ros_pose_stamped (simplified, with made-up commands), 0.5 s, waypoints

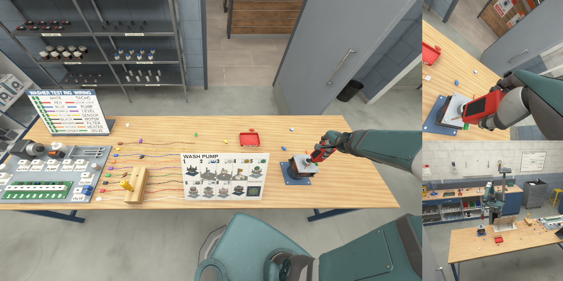R 540 22 348, 4 -15 -99, 97 23 0, 39, tips 12 20 127, 24 70 125, 3 77 126. Base. Head 35 56. Camera -2 214 915, 46 32 -83, 57 -82 0
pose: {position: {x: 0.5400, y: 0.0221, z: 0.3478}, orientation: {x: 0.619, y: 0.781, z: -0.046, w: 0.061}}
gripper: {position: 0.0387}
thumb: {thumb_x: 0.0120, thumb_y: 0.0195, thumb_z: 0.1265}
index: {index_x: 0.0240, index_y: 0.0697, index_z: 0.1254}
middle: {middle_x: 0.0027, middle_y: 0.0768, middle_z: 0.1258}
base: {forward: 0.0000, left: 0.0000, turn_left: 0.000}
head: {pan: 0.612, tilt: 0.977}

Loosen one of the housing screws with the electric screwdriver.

pose: {position: {x: 0.5373, y: 0.0244, z: 0.3334}, orientation: {x: 0.630, y: 0.774, z: -0.040, w: 0.053}}
gripper: {position: 0.0239}
thumb: {thumb_x: 0.0153, thumb_y: 0.0587, thumb_z: 0.1155}
index: {index_x: 0.0218, index_y: 0.0506, index_z: 0.1186}
middle: {middle_x: 0.0046, middle_y: 0.0577, middle_z: 0.1197}
head: {pan: 0.611, tilt: 0.976}
